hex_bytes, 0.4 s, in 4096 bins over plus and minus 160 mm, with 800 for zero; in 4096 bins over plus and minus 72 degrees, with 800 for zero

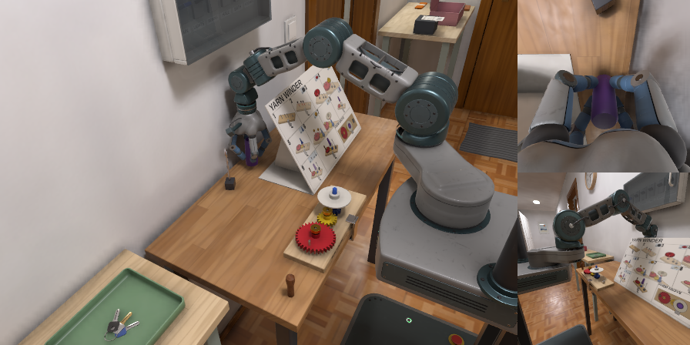R -73 696 1042, 0 100 0, -24 0 97, 34, tips 0 -26 157, 27 0 157, 0 27 157, -26 0 157. Base. Camera 1500, -4 60 80, 100 7 0

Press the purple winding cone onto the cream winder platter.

8B972E4F8738866800E2A8008177EC7E88007DF8007DB7EC8218007E9800800800
